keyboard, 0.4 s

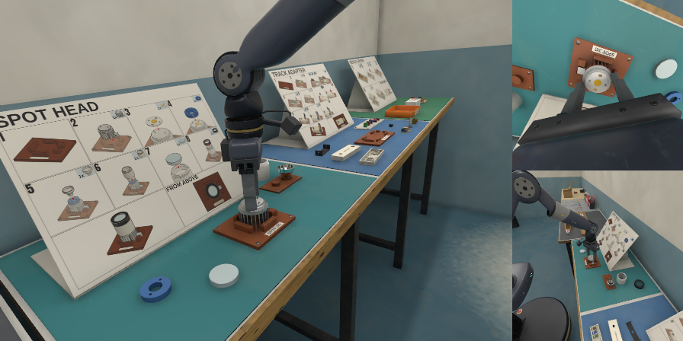R -28 243 516, 1 100 0, -7 0 -100, 52. Base. Camera 308, -3 35 94, 100 8 0

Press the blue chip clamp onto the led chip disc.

> a1 r2 s1 j1 z9
